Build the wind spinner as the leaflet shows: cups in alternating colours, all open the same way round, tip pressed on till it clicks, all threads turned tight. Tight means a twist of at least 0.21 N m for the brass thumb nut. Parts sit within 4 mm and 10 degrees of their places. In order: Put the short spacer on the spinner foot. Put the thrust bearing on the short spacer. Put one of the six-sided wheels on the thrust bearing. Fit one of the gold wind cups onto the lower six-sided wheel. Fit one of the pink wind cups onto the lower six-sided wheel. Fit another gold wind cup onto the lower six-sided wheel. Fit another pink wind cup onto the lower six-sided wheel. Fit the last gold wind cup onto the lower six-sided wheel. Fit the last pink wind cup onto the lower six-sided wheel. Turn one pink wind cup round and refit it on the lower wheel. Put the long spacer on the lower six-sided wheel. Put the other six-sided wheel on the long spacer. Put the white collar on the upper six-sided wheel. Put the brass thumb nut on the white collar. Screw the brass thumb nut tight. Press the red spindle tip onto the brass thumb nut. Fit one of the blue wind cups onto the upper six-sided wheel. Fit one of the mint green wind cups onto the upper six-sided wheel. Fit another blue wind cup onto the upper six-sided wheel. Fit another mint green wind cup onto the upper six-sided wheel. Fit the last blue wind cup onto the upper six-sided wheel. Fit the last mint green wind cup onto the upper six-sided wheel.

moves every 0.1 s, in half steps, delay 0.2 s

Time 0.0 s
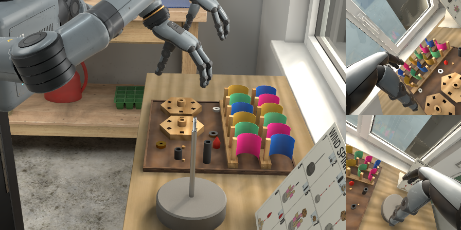C528 R506624538500600500595500469096t517487622i529606624m506607625r482607621e442588466 L524629630501600500405501531096t517513622i529394623m506393625r482393621e446640679

hold
R492486487500500498500
R484464468500498496500
R471462445497498494500
R460476422497498492500
R457490411497498494500
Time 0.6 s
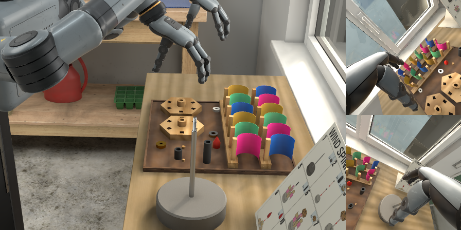C528 R504620535501600500595499470096t517487622i529606624m506607625r482607621e439587463 L525629631501600500405501531096t517513622i529394623m506393625r482393621e446640679

R457498409497498494500
R457502409497498494500
R457504411497498494500
R455502411499498494500
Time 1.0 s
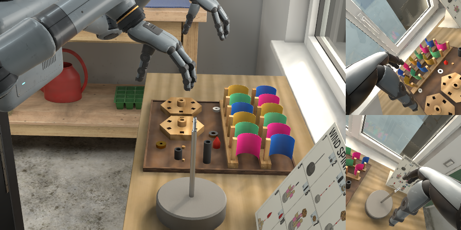C528 R494617514508600498596492472096t517487622i529606623m506607625r482607621e420586450 L524629630501600500405501531096t517513622i529394623m506393625r482393621e446640679

R455502409499500494500
R455502409497500494500
R457504411497498494500
R459512412497498494500
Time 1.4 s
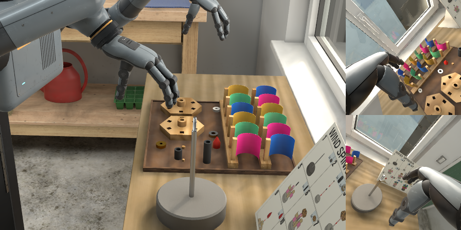C528 R486618496512599497595487473096t517487622i529606623m506607625r482607621e392585443 L524629630501600500405501531096t517513622i529394623m506393625r482393621e446640679

R460526416497498494500
R463546426499498494500
R470568439499500494500
R481584456500500496500
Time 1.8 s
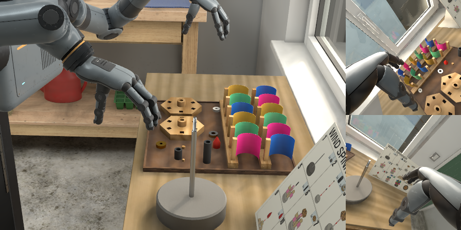C528 R477621477517598495595482475096t517487622i529606623m506607625r482607621e363576451 L524629630501600500405501531096t517513622i529394623m506393625r482393621e446640679

R489592473500500498500
R494586485500500498500
R497570494
R498544498
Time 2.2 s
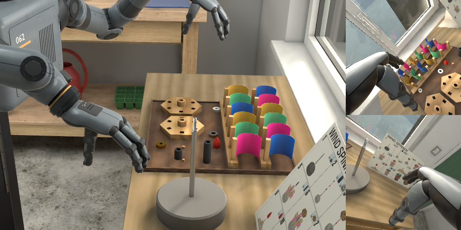C528 R472638467521598495595479475096t517487622i529606623m506607625r482607621e356572457 L524629630501600500405501531096t517513622i529394623m506393625r482393621e446640679

hold
hold
hold
hold
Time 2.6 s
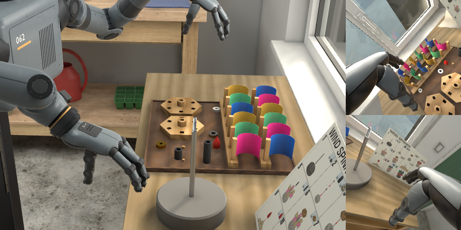C528 R471649466521598495594478475096t517487622i529606623m506607625r482607621e358573454 L524629630501600500405501531096t517513622i529394623m506393625r482393621e446640679

B502500499
B511500494
B525500487
R508504497 B534499482
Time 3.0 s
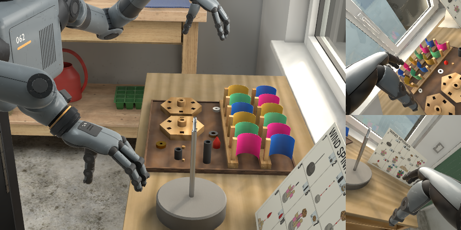C528 R472648466521598495594478475096t517487622i529606623m506607625r482607621e359573454 L525628630501600500405501531096t517513622i529394623m506393625r482393621e446640678

B533499483
B521500490
hold
hold
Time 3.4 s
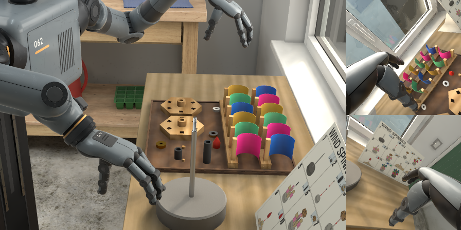C528 R481649456520598494593479470096t517487622i529606623m506607625r482607621e365573452 L542629618500600500407500536096t517513622i529394623m506393625r482393621e463640671

hold
hold
hold
hold
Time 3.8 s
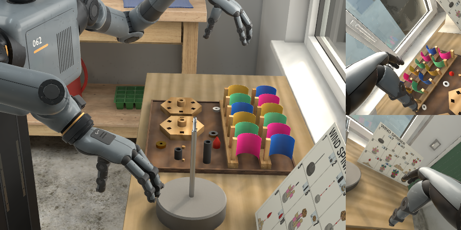C528 R479648457521598494593478471096t517487622i529606623m506607625r482607621e366573451 L540628619501600500407501536096t517513622i529394623m506393625r482393621e465639670

hold
hold
R498496500 L498496500
R502490500e500488500 L502490498e500490500
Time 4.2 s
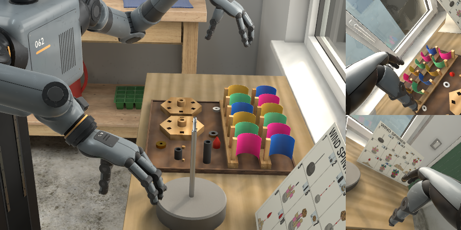C528 R480649457521598494593478471096t517487622i529606623m506607625r482607621e366573451 L541629618501600500407501536096t517513622i529394623m506393625r482393621e465640670

R502478500e502476498 L502478500e500476500
R500466500e502464498 L500466500e498464500
R498454500e500458500 L498456500e502458500
R498446500e497454504 L498446500e506452499
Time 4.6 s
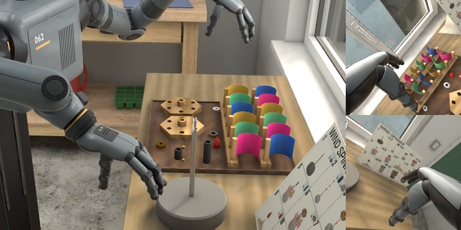C528 R480646457521598494593478471096t517487622i529606623m506607625r482607621e366571451 L541626618501600500407501536096t517513622i529394623m506393625r482393621e465637670

R500450500e497456504 L500448500e504452502
R502458500e500460500 L502456500e502458500
R500460500e500460500 L500460500e500460500
R500460500e500460500 L500460500e500460500
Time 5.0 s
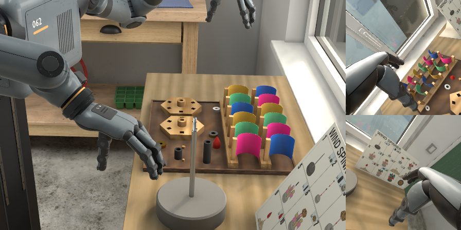C528 R480634457521598494593478471096t517487622i529606623m506607625r482607621e366561452 L541614618501600500407501536096t517513622i529394623m506393625r482393621e466627670

R500462500e500460500 L500462502e498462500
R500462500e500460500 L500462500e498462500
R500460500e500460500 L500462500e500462500
R500460500e500462500 L500462500e500462500
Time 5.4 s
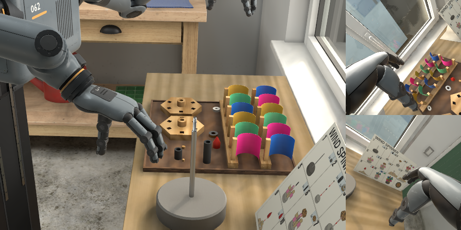C528 R480625457521598494593478471096t517487622i529606623m506607625r482607621e366552452 L541605618501600500407501536096t517513622i529394623m506393625r482393621e466618670

R500464500e500462500 L500462500e498462500
R498462500e500462500 L500462500e500462500
R498460500e500462500 L500460500e500462500
R500460500e500460500 L500460500e498460500
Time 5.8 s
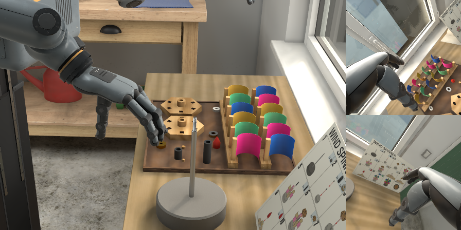C528 R480616457521598494593478471096t517487622i529606623m506607625r482607621e366543452 L541596618501600500407501536096t517513622i529394623m506393625r482393621e466609670

R500464500e504460498 L500464500e496462500
R500474500e505464495 L500474500e492468499
R500486500e503478496 L498486500e494480501
hold
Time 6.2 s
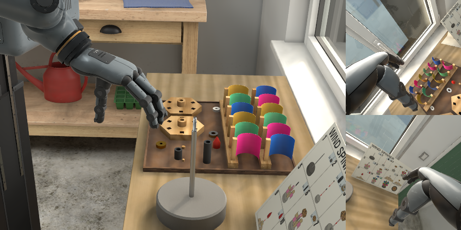C528 R480609457521598494593478471096t517487622i529606623m506607625r482607621e366535451 L541589618501600500407501536096t517513622i529394623m506393625r482393621e466600670

L500498500
hold
hold
R500498500
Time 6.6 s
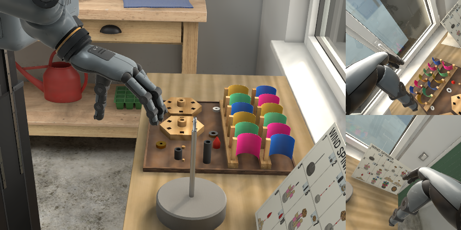C528 R480607457521598494593478471096t517487622i529606623m506607625r482607621e366532451 L541587618501600500407501536096t517513622i529394623m506393625r482393621e465598670

hold
Lm500512501r501507501
Lm500543489r503532498
Li500501500m500558465r505560475
Lm500542456r504555450
Lm500519467r502530454
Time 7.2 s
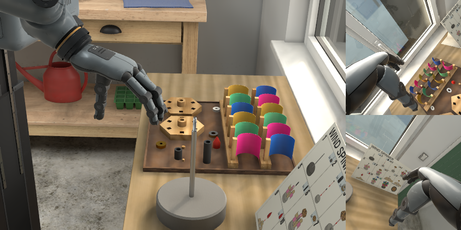C528 R480607457521598494593478471096t517487622i529606623m506607625r482607621e366532451 L541587618501600500407501536093t517513622i529394623m506412624r483406622e465598670

Lm500505486
Lm500502493r500501493
Lr500499495
L499512492498500500500t500495501i499510501
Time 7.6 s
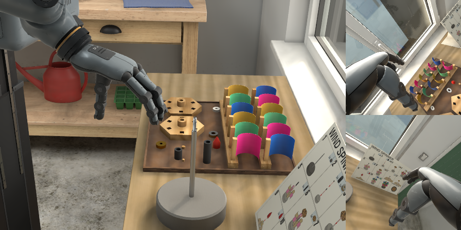C528 R480607457521598494593478471096t517487622i529606623m506607625r482607621e366532451 L541587618501600500407501536071t517513622i529395624m506456579r487461572e465598670

L495540476496502502500t500490502i499515501m500500499
L489562461493504505500t500489501i499515496
L488576453491506505500t500489499i499513489
L488582451491506505500t500489494i499513486
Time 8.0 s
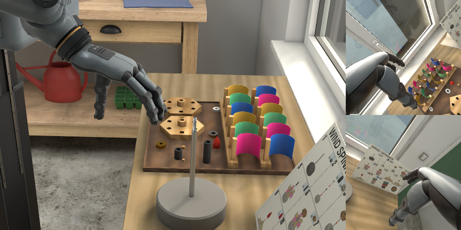C528 R480607457521598494593478471096t517487622i529606623m506607625r482607621e366532451 L541591616500600499407500537061t517508623i528405625m506456575r487460567e464600670

L488584449491504507500t500487487i499511490
L486584451491504507500t500488486i499509495
L484584452491506505500t500490490i500502498
L480584454491506505500t500493496i500501499
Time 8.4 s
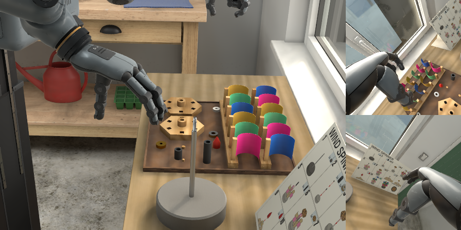C528 R480607457521598494593478471096t517487622i529606623m506607625r482607621e366532451 L538609605495600492408498540035t517491618i527423611m506456575r487460567e458607668

L477584457491504505500t500498501i499506498m500500499r500500499
L475584459491504505500t500499499i500501500m500500499r500500501
L473586459491506507500t500498499i500501500r500500501
L469586461491506507500t501491497i500506498m500500498r500500498
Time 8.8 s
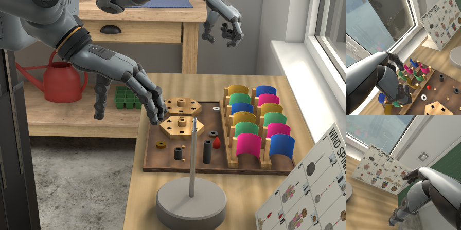C528 R480607457521598494593478471096t517487622i529606623m506607625r482607621e366532451 L534625595490599486410497544024t517481608i526427609m506456575r487460567e451614665

L466586466491506505500t500499500i500500501m500500501r500500499
L462584468491504505500t500500501i500498501
L460584471491504507500t499502501r500500501
L458584471491506507500
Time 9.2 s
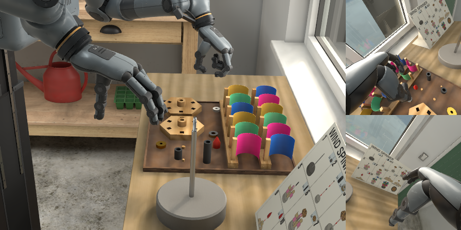C528 R480607457521598494593478471096t517487622i529606623m506607625r482607621e366532451 L527647585484597480413496549015t518476607i526433607m506456574r487460566e444619662

L456584473491506505500
L455582475491504507500
L453582476491504507500
L457576477493504505500
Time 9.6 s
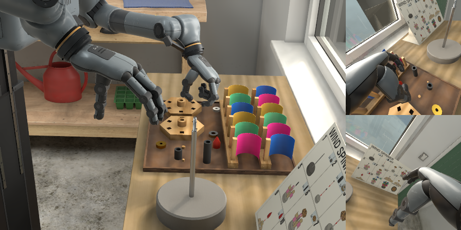C528 R480607457521598494593478471096t517487622i529606623m506607625r482607621e366532451 L517666579478594474415495553019t517478608i526429609m506456575r487460567e436622658

L466562482495504505500
L478540489494502503500
L491518495
hold
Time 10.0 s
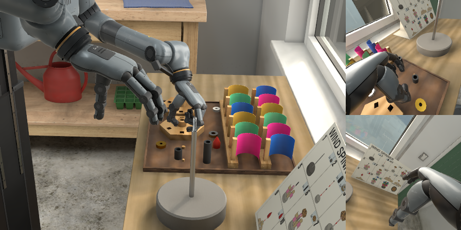C528 R480607457521598494593478471096t517487622i529606623m506607625r482607621e366532451 L508682574472591470417493556019t517478608i526429609m506456575r487460567e430625656

hold
L500512480
L499526460502502502500
L501530462
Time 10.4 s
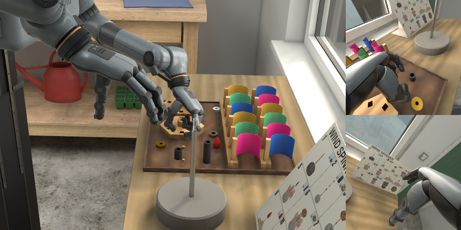C528 R480607457521598494593478471096t517487622i529606623m506607625r482607621e366532451 L507685573472591468417494556019t517478608i526429609m506456575r487460567e429625655

L501528472
L500524484
L499522494t501497500i500503500
L500522500t500491500i499508500
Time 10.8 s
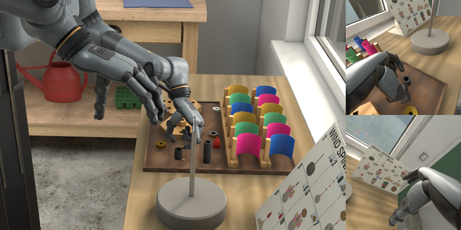C528 R480607457521598494593478471096t517487622i529606623m506607625r482607621e366532451 L507691565471591469418493557019t517478608i526429609m506456575r487460567e432629649

L500520500t500492500i499507500
L498514500t500498499i500501499m500500499r500500499
Lt500504500i500502500m500500499r500500501
Lt500501500i499504500
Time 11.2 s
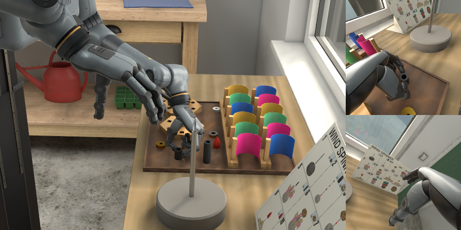C528 R480607457521598494593478471096t517487622i529606623m506607625r482607621e366532451 L507696564471591469418493556009t517471608i526435609m506456575r487460567e433630647

Lt500498500m500500501r500500501
Lt500496500i499505500m500500501
Lt500500499i500501500
Lt501498499i500502499m500500499r500500498
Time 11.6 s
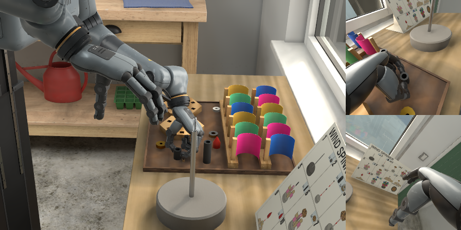C528 R480607457521598494593478471096t517487622i529606623m506607625r482607621e366532451 L507696564471591469418493556009t517472608i525438609m506456574r487460567e432630647

Lt501495498i500504497m500500497r500500497
Lt501493498i500505497r500500497
Lm500500497r500500497
Li500506498m500500497r500500497
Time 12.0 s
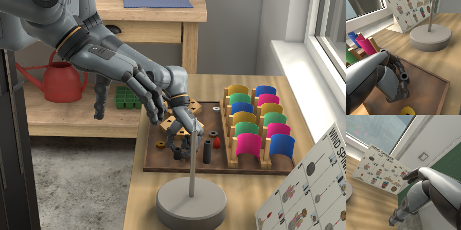C528 R480607457521598494593478471096t517487622i529606623m506607625r482607621e366532451 L507696564471591469418493556007t517472607i525439609m506456574r487460566e432630647

Lt501497499i500504499m500500497r500500497
Lm500500497r500500497
Lm500500497r500500497
L500498500m500500497r500499498
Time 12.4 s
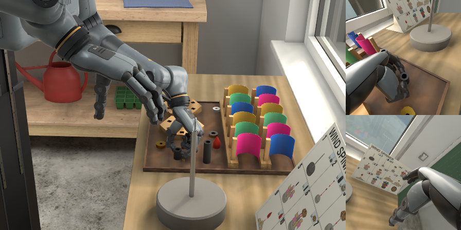C528 R480607457521598494593478471096t517487622i529606623m506607625r482607621e366532451 L507696564471591469418493556007t517471608i525439609m506456570r487460562e432630647

L500492500
L500484500
L500472500
L502460498
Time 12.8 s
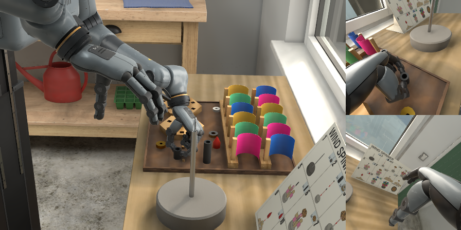C528 R480607457521598494593478471096t517487622i529606623m506607625r482607621e366532451 L507696564471591469418493556007t517471608i525440609m506456567r487459559e432630647

L503444494
L505430487
L507420471t501496499i500504498r500499500e511506489
L511418454m500499499r500499499
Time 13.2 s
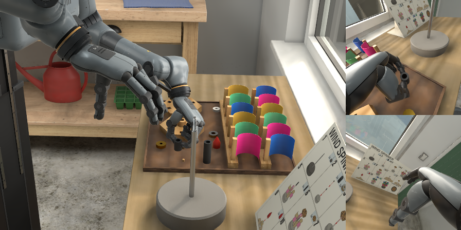C528 R480607457521598494593478471096t517487622i529606623m506607625r482607621e366532451 L507687564471591469418493556007t517471608i525440609m506456566r487459559e432629649

L513424442m500499498
L514430434
L516432432t501495498i499505497r500499499
L518434429t502494498i500506497
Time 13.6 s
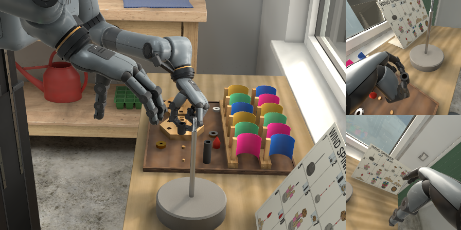C528 R480607457521598494593478471096t517487622i529606623m506607625r482607621e366532451 L509669555471591469418493556007t517471608i525440609m506455565r487458558e437631645

L517434427t502493497i500507496m500500499
L515436428t502494498i500506497r500500499
L515436428t501496499i500504498
L515436428t501497499m500500501
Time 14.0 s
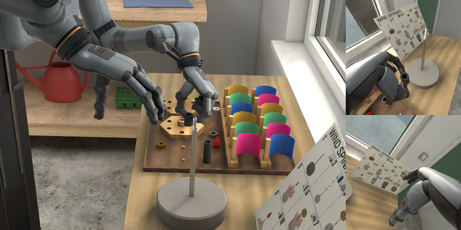C528 R480607457521598494593478471096t517487622i529606623m506607625r482607621e366532451 L513654539471591469418493556008t517471608i525440609m506455564r486457557e449634633

L516436430r500501501
L516438432m500500502
L513446442r500501502
L511460456
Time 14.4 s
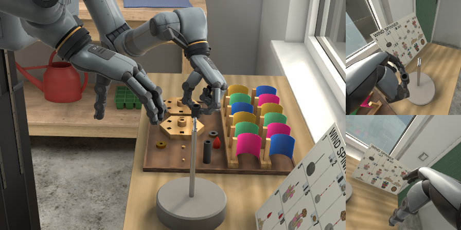C528 R480607457521598494593478471096t517487622i529606623m506607625r482607621e366532451 L516640523471591469418493556008t517471608i525440609m506455564r486457557e462633619

L505478477
L501492494
hold
hold
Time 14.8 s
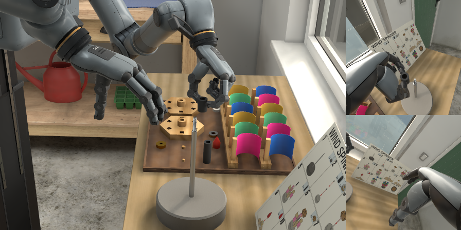C528 R480607457521598494593478471096t517487622i529606623m506607625r482607621e366532451 L518631513471591469418493556008t517471608i525440609m506455565r487458558e470630609

hold
hold
L486504486498500502500e506496503
L477506473497500506500e513494505
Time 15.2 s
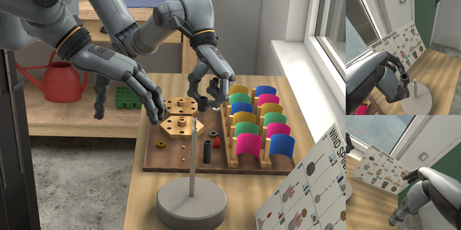C528 R480607457521598494593478471096t517487622i529606623m506607625r482607621e366532451 L518631513471591469418493556008t517471608i525440609m506455565r487458558e470630609

L481508476497500504500e506496501
L490510487498500502500e498502500
L495512495e496504502
L498512500
